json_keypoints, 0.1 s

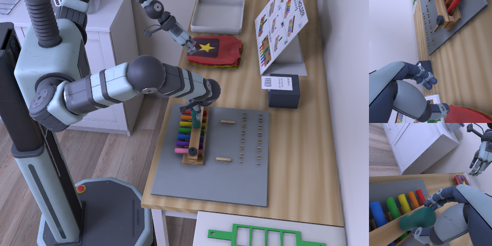R 472 -29 904, 0 0 -100, -22 98 0, 38, tips 13 14 105, 20 64 105, 6 65 105, -8 34 55. L 480 309 932, 45 27 -85, -50 86 0, 36, tips 13 -15 104, 20 -64 105, 5 -64 105, -8 -34 56. Base. Camera 379 -1062 1908, 4 70 -71, 100 -9 -4
{"right": {"points": [471.8, -28.8, 1023.7, 478.2, -57.7, 903.8, 465.6, -0.9, 903.6], "thumb": [12.7, 13.9, 104.5], "index": [19.8, 64.2, 105.3], "middle": [5.5, 65.0, 105.4], "ring": [-8.4, 33.9, 55.0]}, "left": {"points": [426.0, 277.5, 1034.1, 466.3, 333.7, 932.1, 494.6, 285.1, 932.0], "thumb": [12.9, -15.1, 104.5], "index": [20.1, -63.7, 105.2], "middle": [5.4, -64.1, 104.9], "ring": [-8.4, -34.1, 55.6]}, "base": [0.0, 0.0, 0.000]}

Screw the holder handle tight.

{"right": {"points": [471.7, -28.0, 1023.2, 488.7, -51.5, 903.2, 452.9, -5.8, 903.2], "thumb": [13.1, 13.8, 104.5], "index": [19.9, 64.0, 105.3], "middle": [5.6, 65.1, 105.4], "ring": [-8.4, 33.8, 55.0]}, "left": {"points": [425.9, 278.0, 1034.0, 466.2, 334.2, 932.0, 494.4, 285.7, 931.9], "thumb": [12.9, -14.8, 104.5], "index": [20.5, -63.8, 105.2], "middle": [5.2, -64.2, 104.9], "ring": [-8.4, -34.2, 55.3]}}
